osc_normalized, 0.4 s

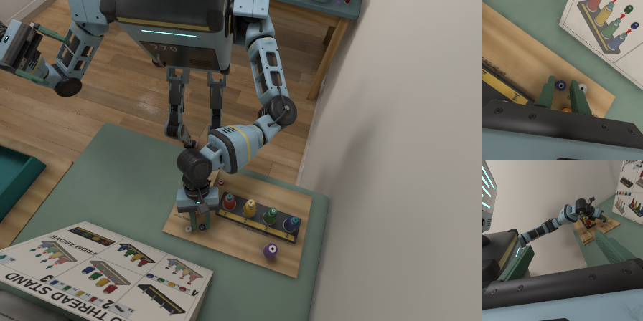R 381 -245 315, 26 96 -11, 89 -28 -36, 110. L 698 167 40, 52 10 -85, 18 -98 0, 27. Base. Camera 860 259 778, -47 1 -88, -9 99 6

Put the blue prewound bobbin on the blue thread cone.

[0.000, 0.000, 0.000, 0.000, 0.000, 0.000, -1.00, 0.000, -0.001, -0.077, 0.000, 0.000, 0.000, 0.51, 0.000, 0.000, 0.000]
